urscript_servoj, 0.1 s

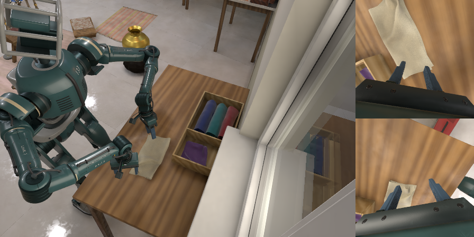R joints 92 37 -102 105 88 -79 -54, 439 -136 106, 0 -1 -100, -85 -53 0, 72. L joints 75 45 -92 118 62 -72 131, 428 125 69, 26 -14 -96, -77 56 -29, 48. Torso joints 372. Base. Camera 793 -562 1102, -21 62 -76, 92 38 6
servoj([1.6042, 0.6444, -1.7837, 1.8313, 1.5431, -1.3830, -0.9430]) # right
rq_move(89) # right
servoj([1.3044, 0.7911, -1.6048, 2.0650, 1.0785, -1.2600, 2.2825]) # left
rq_move(144) # left
set_torso([0.372])
set_base([0.000, 0.000, 0.0000])

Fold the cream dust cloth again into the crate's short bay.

servoj([1.6226, 0.7149, -1.7750, 1.8802, 1.5531, -1.4023, -0.8972]) # right
servoj([1.3299, 0.7236, -1.6110, 1.9846, 1.1601, -1.2728, 2.0968]) # left
set_base([0.000, 0.000, -0.0001])
